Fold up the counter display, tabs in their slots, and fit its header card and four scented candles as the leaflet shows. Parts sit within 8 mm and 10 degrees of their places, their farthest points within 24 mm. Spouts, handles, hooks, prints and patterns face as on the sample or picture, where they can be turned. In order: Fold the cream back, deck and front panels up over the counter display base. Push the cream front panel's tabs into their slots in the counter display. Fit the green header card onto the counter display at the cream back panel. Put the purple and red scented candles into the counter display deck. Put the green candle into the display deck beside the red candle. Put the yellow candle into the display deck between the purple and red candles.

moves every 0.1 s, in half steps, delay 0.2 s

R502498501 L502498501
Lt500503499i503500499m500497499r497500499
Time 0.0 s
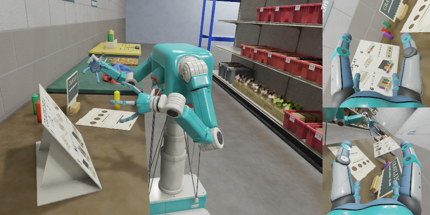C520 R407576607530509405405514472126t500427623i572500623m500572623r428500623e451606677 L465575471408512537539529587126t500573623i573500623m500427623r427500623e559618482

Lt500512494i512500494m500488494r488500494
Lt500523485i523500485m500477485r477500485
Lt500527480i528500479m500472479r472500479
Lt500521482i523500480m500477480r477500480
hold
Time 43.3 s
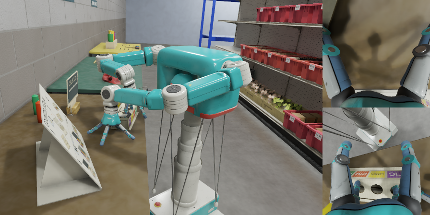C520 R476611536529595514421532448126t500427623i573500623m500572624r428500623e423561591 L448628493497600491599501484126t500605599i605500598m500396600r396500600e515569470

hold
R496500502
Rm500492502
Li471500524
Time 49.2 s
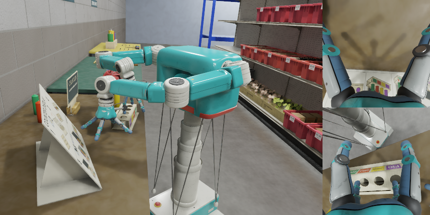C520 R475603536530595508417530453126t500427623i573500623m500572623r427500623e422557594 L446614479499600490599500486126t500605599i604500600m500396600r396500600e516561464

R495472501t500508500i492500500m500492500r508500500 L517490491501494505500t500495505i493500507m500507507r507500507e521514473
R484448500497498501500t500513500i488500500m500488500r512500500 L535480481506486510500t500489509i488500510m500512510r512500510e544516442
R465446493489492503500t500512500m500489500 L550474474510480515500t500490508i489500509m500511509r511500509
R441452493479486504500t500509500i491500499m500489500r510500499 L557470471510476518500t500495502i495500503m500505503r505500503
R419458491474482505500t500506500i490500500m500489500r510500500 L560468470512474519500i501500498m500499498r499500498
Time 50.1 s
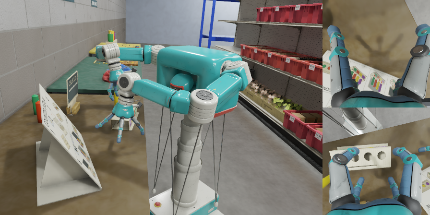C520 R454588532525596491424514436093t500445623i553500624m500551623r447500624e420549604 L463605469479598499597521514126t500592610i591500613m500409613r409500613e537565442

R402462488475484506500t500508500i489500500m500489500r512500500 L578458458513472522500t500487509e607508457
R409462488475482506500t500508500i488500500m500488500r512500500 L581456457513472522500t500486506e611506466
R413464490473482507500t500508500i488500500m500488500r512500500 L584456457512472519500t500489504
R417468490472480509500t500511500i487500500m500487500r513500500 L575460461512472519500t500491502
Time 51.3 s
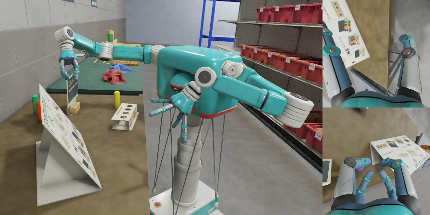C520 R397567524526580447457460419022t500478621i514500619m500513619r486500619e420548610 L507582445438579497554545571126t500570623i603500602m500397602r397500602e606559428

Rt500499502r492500503 L505496499502498501500t500497501i492500506m500508506r508500506
Lt500498500i495500502m500505502r505500502
R501498503500500500500i505500501 Lt500496500i498500500m500502500r502500500
Lt500499500i498500499m500502499r502500499
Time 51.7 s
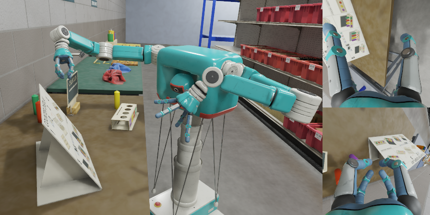C520 R393565523527579445460457419028t500478623i519500623m500520623r480500622e420547607 L509581443436577496550545574126t500571623i593500611m500407611r407500611e613556429

Rm500501500 Li493500504m500507504r507500504
Li489500507m500511507r511500507
Li488500508m500512508r512500508
Lt500499500i488500508m500512508r512500508 B501500494
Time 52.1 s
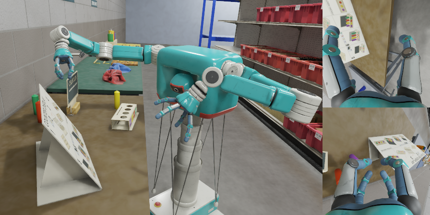C520 R393565523527579445460457419031t500477623i523500623m500522623r477500623e420547607 L509581443436577496550545574126t500569623i588500613m500412613r412500613e612556429

Li489500506m500511506r511500506 B504500481
Li489500504m500512504r511500504 B507500463
R498498503 L497498501i488500502m500513502r513500502 B509499449
Lt500499500i488500501m500512501r511500501 B512497440
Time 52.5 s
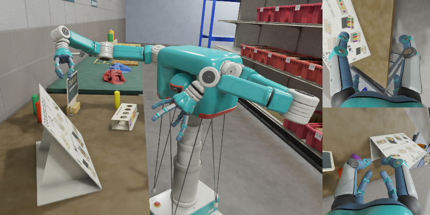C520 R391565528525579444457457421032t500477623i523500623m500523623r477500623e420547609 L505581444436577499553545572126t500568623i575500622m500425622r425500622e609556427

R499498502 L497498501t500497500i488500500m500512500r512500500 B513495436
Lt500493500i489500500m500511500r511500500 B513493441
Lt500490500i489500500m500511500r511500500 B512491451
Lt500491500i488500500m500511500r511500500 B510488466
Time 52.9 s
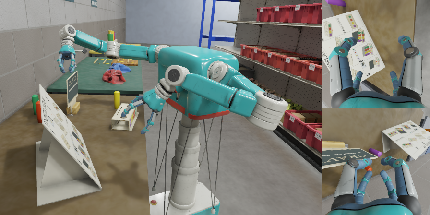C520 R383565557513579440442457431032t500477623i523500623m500523623r477500623e428547629 L477581451437577512566545560112t500566623i560500623m500440623r440500623e579556415

Lt500492500i488500500m500511500r511500500 B506487481
R501496498 L504496500t500493500i489500500m500511500r511500500 B502485496
R505494496 L508496498t500492500i488500500m500512500r512500500
L507496500t500491500i488500500m500512500r512500500
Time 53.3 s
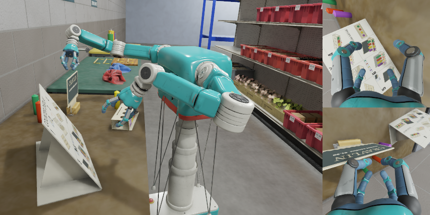C520 R379566573506579439434457438032t500477623i523500623m500523623r477500623e435547642 L460581457439577519573545551089t500555624i547500623m500453623r452500623e553556408

Lt500491500i488500500m500512500r512500500
Lt500491500i495500500m500505500r505500500
Lt500489500i495500500m500505500r506500500
Lt500488500
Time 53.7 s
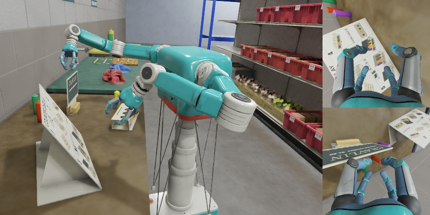C520 R379565571506579439435457438032t500477623i523500623m500523623r477500623e434547641 L462581456439577519572545552066t500545624i534500623m500466623r465500623e554556408

R502498501 Lt500492498i487500496m500513496r513500496
Lt500481493i470500487m500530487r530500487
Lt500496499i495500499m500505499r505500499
Lt500500502i509500503m500491503r491500503 B500500500
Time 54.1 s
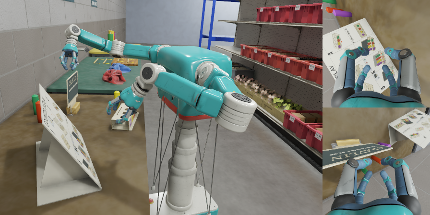C520 R380565571506579439435457438032t500477623i523500623m500523623r477500623e434547641 L462581456439577519572545552046t500533623i527500622m500473622r473500622e554556408

R510506499 Lm500483506r483500506
R518520497
R525524501 Lt500501500
R520526502 L503496502
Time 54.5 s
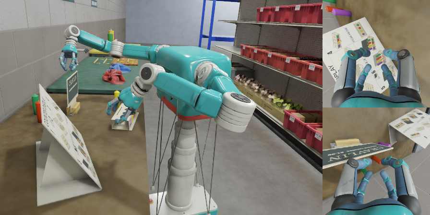C520 R380567570506579439435457438032t500477623i523500623m500523623r477500623e433548641 L461581455439577518572545552044t500530623i528500623m500472623r472500623e554556408

R507532500
R504534500500502500500 L497498501
R503530502
R503528502
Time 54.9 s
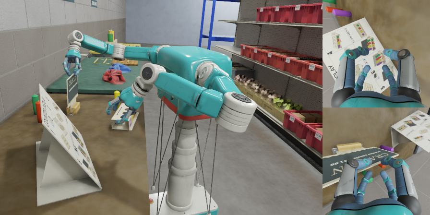C520 R383574570506579439435457438032t500477623i523500623m500523623r477500623e435553645 L462581456439577518572545552047t500530623i531500623m500470623r470500623e554556408

R501520498
L503498499
hold
R503496499500498500500 L504496500
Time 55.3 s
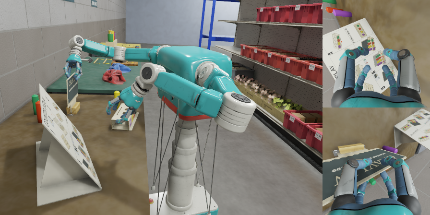C520 R384580571505579439434457438032t500477623i523500623m500523623r477500623e436556647 L461581456439577519572545552047t500530623i531500623m500470623r470500623e554556408

hold
Rt500501500m500499500
Rt500506500i495500500m500495500r504500500
hold
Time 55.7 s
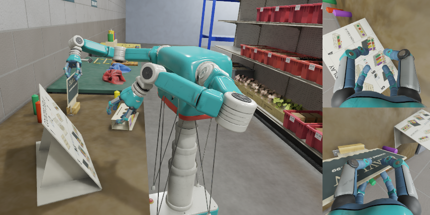C520 R384580571506579439435457438032t500477623i523500623m500523623r477500623e436556646 L462581456439577519572545552047t500530623i531500623m500470623r470500623e554556408

R503498499t500506500m500495500r505500500
Rt500506500i495500500m500494500r505500500
Rt500506500i495500500m500494500r505500500
Rt500506500i495500500m500494500r505500500
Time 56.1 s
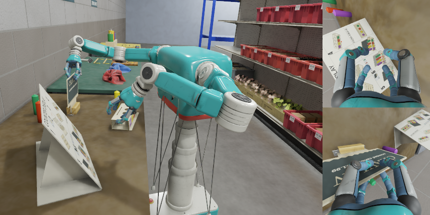C520 R384580571506579439435457438021t500484623i518500623m500518623r481500623e436556646 L462581456439577519572545552047t500530623i531500623m500470623r470500623e554556408

Rt500506500i495500500m500494500r505500500
Rt500506500i495500500m500494500r505500500
Rt500506500i495500500m500494500r505500500
Rt500501499i495500500m500498499r505500500
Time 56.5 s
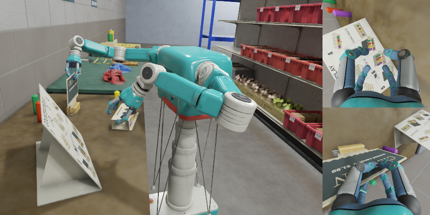C520 R384580571506579439435457438008t500491624i513500623m500512624r486500623e436556646 L462581456439577519572545552047t500530623i531500623m500470623r470500623e554556408

Ri494500500r501500500
Ri494500499r500500499
Rt500510496i490500494m500487494r512500494
Rt500521487i475500480m500471480r528500480
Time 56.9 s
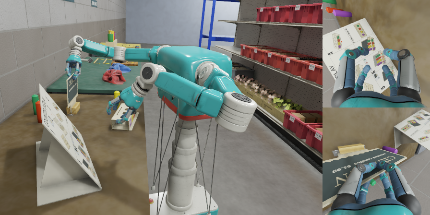C520 R384580571506579439435457438006t500491624i509500624m500511624r488500624e436556646 L462581456439577519572545552047t500530623i531500623m500470623r470500623e554556408

Rt500529477i465500465m500461464r539500465
Rt500530474i463500461m500461460r538500462
R502496501t500529475i464500463m500462462r538500463
hold
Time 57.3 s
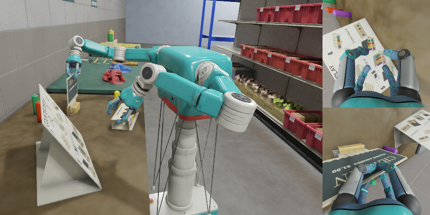C520 R384580571506579439435457438000t500494623i507500622m500508623r491500623e436556646 L462581456439577519572545552047t500530623i531500623m500470623r470500623e554556408

hold
R502496501500500500500
hold
hold
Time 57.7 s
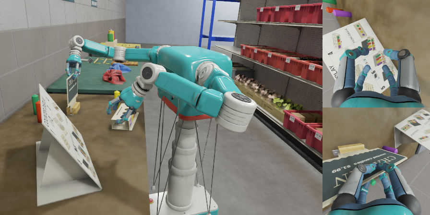C520 R384580571506579439435456438000t500494623i507500622m500508623r492500622e436556646 L462581456439577519572545552047t500530623i531500623m500470623r470500623e554556408

hold
R503496499
hold
hold
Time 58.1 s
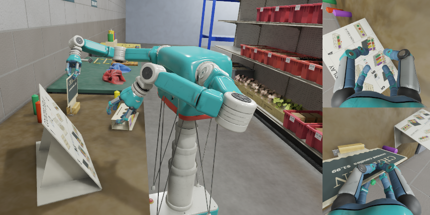C520 R384580571505579439435456438000t500494623i507500622m500508623r492500622e436556646 L462581456439577519572545552047t500530623i531500623m500470623r470500623e554556408

R502492501
R503472502
R503450502
R503436499
